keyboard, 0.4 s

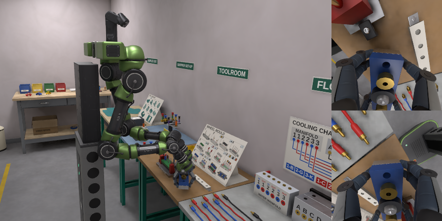R 117 746 1305, 0 100 1, -100 0 8, 50, tips 0 -33 145, 12 33 147, -12 34 147. L 129 746 1448, 0 100 1, 100 0 -8, 50, tips 0 33 145, 12 -34 147, -12 -34 147. Base. Camera 1660, 0 24 97, 100 -2 0

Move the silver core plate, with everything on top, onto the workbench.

R> f30 x15 L> f29 x15
